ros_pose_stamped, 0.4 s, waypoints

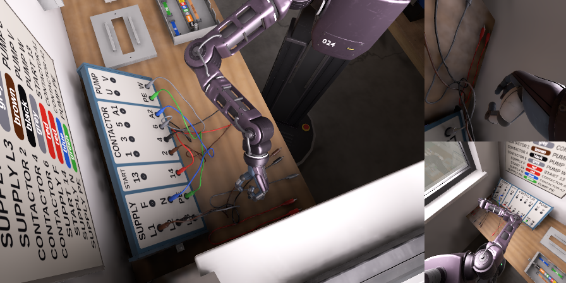R 588 -125 154, 69 -37 -63, 25 93 -27, 10, tips 15 23 90, 14 56 92, 5 36 62, -8 34 56, -18 32 50. Base. Camera 750 -200 958, -33 -7 -94, -32 95 4
pose: {position: {x: 0.5883, y: -0.1252, z: 0.1538}, orientation: {x: 0.064, y: 0.900, z: -0.176, w: 0.394}}
gripper: {position: 0.0101}
thumb: {thumb_x: 0.0147, thumb_y: 0.0234, thumb_z: 0.0904}
index: {index_x: 0.0144, index_y: 0.0560, index_z: 0.0915}
middle: {middle_x: 0.0048, middle_y: 0.0362, middle_z: 0.0620}
ring: {ring_x: -0.0085, ring_y: 0.0340, ring_z: 0.0558}
little: {little_x: -0.0177, little_y: 0.0324, little_z: 0.0496}
base: {forward: 0.0000, left: 0.0000, turn_left: 0.000}

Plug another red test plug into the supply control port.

pose: {position: {x: 0.5659, y: -0.0806, z: 0.1296}, orientation: {x: 0.200, y: 0.950, z: -0.100, w: 0.220}}
gripper: {position: 0.0103}
thumb: {thumb_x: 0.0144, thumb_y: 0.0227, thumb_z: 0.0908}
index: {index_x: 0.0143, index_y: 0.0557, index_z: 0.0915}
middle: {middle_x: 0.0047, middle_y: 0.0363, middle_z: 0.0623}
ring: {ring_x: -0.0088, ring_y: 0.0340, ring_z: 0.0561}
little: {little_x: -0.0175, little_y: 0.0324, little_z: 0.0498}
base: {forward: 0.0001, left: -0.0001, turn_left: 0.000}
